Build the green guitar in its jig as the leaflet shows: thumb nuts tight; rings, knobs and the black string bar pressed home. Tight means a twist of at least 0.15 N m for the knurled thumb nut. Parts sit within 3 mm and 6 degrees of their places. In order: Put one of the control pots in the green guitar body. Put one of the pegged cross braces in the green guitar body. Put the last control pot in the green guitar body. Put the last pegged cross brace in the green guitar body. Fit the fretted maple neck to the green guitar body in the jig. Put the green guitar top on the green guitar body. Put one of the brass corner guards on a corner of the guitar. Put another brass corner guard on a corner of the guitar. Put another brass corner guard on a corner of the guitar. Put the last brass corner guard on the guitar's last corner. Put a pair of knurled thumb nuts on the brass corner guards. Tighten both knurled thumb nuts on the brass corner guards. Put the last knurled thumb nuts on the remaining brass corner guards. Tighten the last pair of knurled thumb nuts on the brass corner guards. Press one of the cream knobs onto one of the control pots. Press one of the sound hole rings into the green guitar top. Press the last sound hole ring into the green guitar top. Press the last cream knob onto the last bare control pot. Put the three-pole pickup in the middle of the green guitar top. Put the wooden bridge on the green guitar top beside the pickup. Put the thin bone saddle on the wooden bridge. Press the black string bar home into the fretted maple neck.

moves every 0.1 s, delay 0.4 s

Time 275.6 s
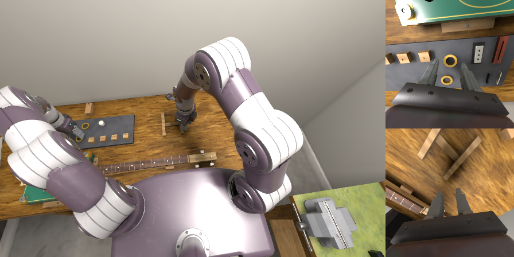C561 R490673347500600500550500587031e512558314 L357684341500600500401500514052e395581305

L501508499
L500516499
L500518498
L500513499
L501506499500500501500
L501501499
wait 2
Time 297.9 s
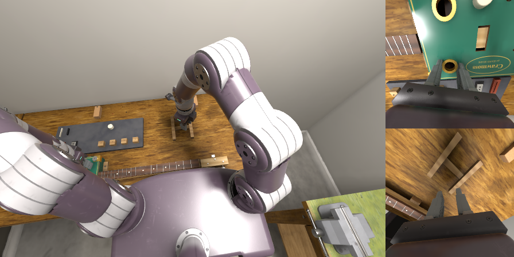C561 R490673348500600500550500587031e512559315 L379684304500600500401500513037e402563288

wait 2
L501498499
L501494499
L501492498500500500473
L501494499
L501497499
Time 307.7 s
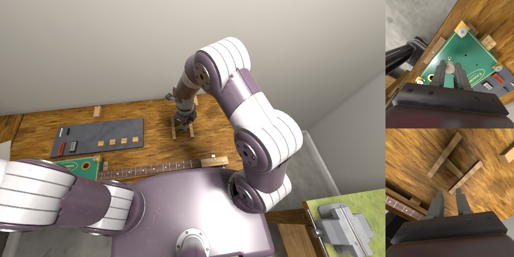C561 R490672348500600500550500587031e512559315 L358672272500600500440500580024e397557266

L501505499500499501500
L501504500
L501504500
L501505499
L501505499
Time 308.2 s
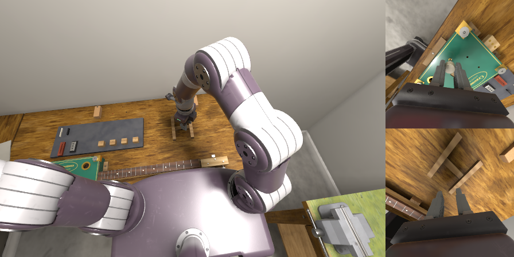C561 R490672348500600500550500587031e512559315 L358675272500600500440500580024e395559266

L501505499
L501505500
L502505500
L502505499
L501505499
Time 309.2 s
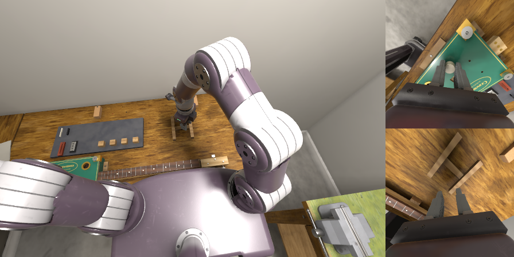C561 R490672348500600500550500587031e512559315 L358681272500600500439500579024e392563267

hold
L501502500
L501504500
L501505500
L501507500
hold
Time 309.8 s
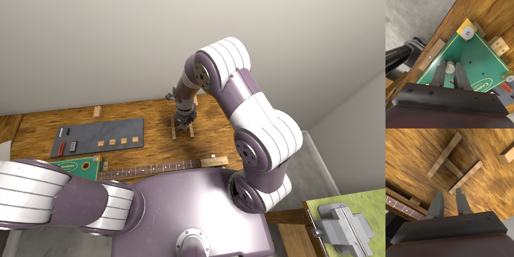C561 R490673348500600500550500587031e512559315 L358683272499600500439500579024e391565267

hold
L501503499
L501500499
L501498499
L501497499
hold
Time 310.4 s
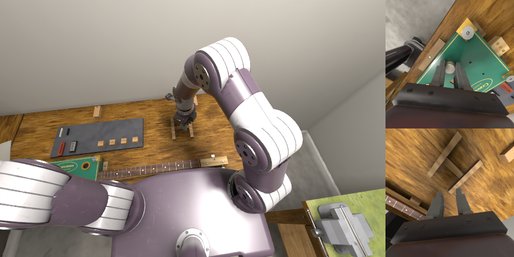C561 R490673348500600500550500587031e511559315 L357683272499600500439500579024e390565267

hold
hold
hold
L502498500501500500511
L502499500
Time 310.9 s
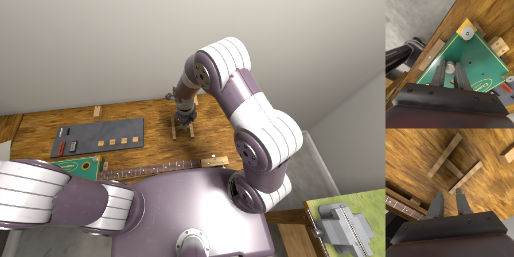C561 R490672348500600500550500587031e513559315 L358683272500600500439500579024e392564267

hold
hold
L500499499
hold
L501499499
hold
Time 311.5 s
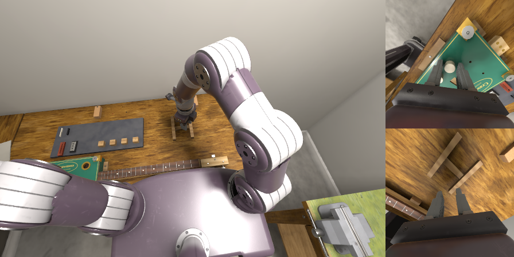C561 R490672348500600500550500587031e512559315 L358683272499600500439499579035e391564267

L501498499
L501490499
L501481500
L501481502500499500500
L501486506500497500500
L499493516500491499500
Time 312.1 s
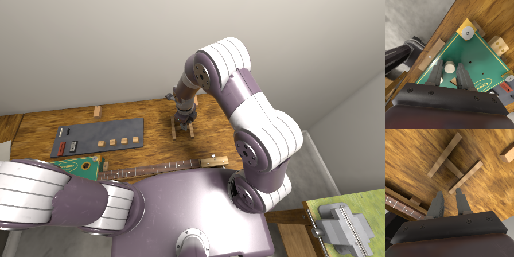C561 R490672348500600500550500587031e512559315 L358682272500600500439499579035e391564266

L497497529500485500500
L496500544499478500500
L494499555500472500500
L494499560500469500500
L494499562500468500500
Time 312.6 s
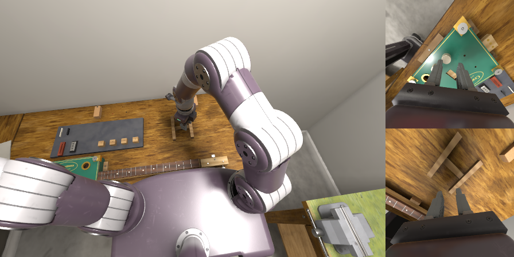C561 R490672348500600500550500587031e512559315 L358676277500600500432500573035e394560268

L495499560501469500500
L495499556501470501500
L495499549501474501500
L496501541501479501500
L497507531501484500500
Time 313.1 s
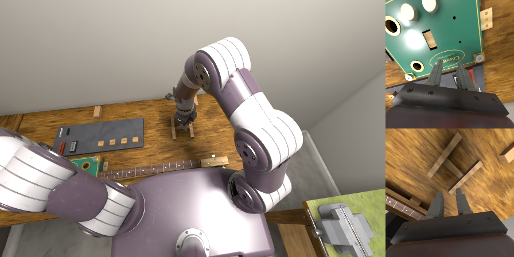C561 R490673348500600500550500587031e512559314 L355676306500600499405501530035e394565284

L498514521501489500500
L499518511501494500500
L501518504501497501500
L501511501
hold
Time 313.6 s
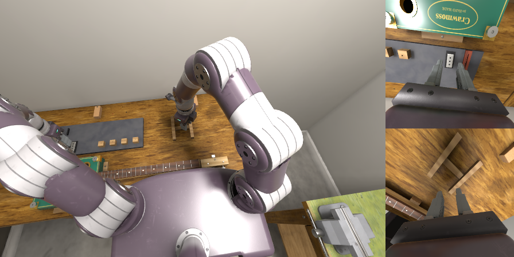C561 R490673347500600500550500587031e512559314 L352678328500600499400500491035e394573297

L501499499
hold
hold
hold
hold
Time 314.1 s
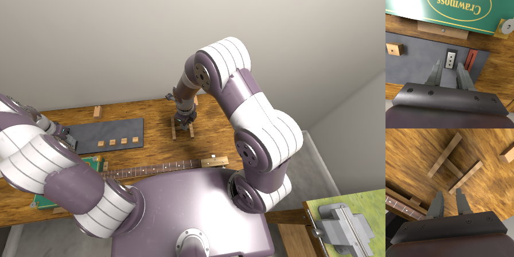C561 R490672347500600500550500587031e512558314 L352684331500600500401500487035e392579300

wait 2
L500508499
L499517498
L500520498
L501515499
L501507500
hold
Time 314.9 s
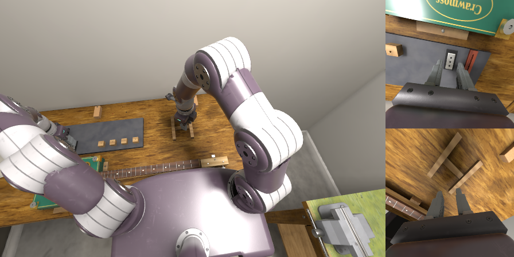C561 R490672347500600500550500587031e512559314 L352686330500600500401500487035e392580300

hold
hold
L501499499500500500465
hold
hold
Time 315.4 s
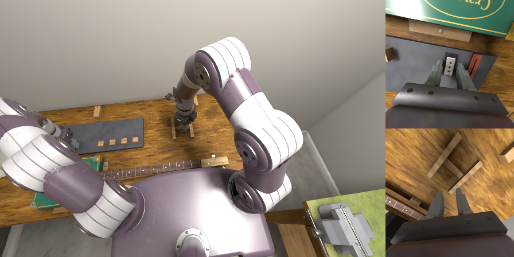C561 R490673347500600500550500587031e512559314 L352692330500600500401500487035e390585301

hold
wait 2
L501490499
L501478498
L502462493
L505453485
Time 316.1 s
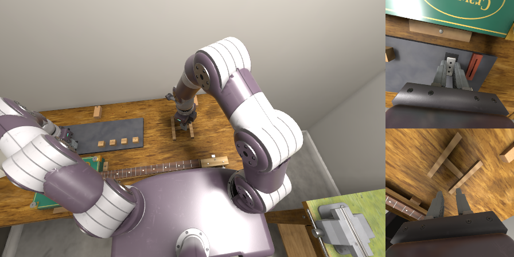C561 R490673347500600500550500587031e512559314 L352692330500600500401500487019e390585301

L511461469
L516479454
L518492443
L519497439499499499500
L519499443
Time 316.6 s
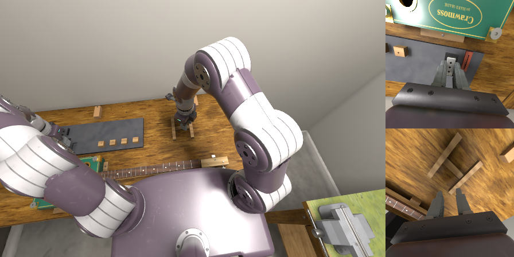C561 R490673347500600500550500587031e512559314 L353676326499600501401499487019e394574297

L518499449
L514499461
L510501473
L506507484
L503513491500500500500
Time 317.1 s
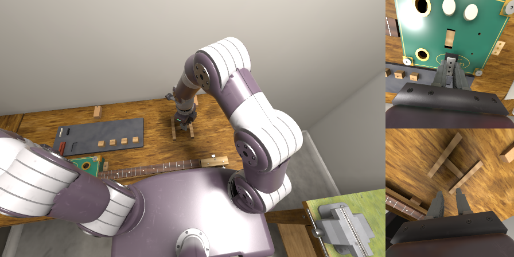C561 R490672348500600500550500587031e512559315 L361674298499600501401500487019e398561282

L502512496
L501507498
hold
hold
hold
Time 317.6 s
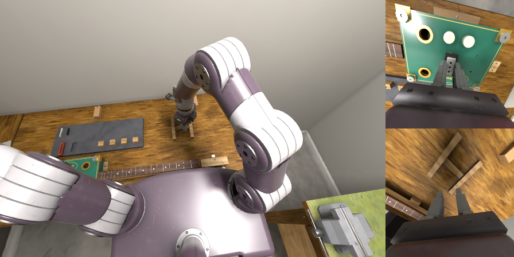C561 R490673348500600500550500587031e512559315 L364677288500600500401500487019e398560276

hold
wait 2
L501499499
hold
hold
L501500500501500502500
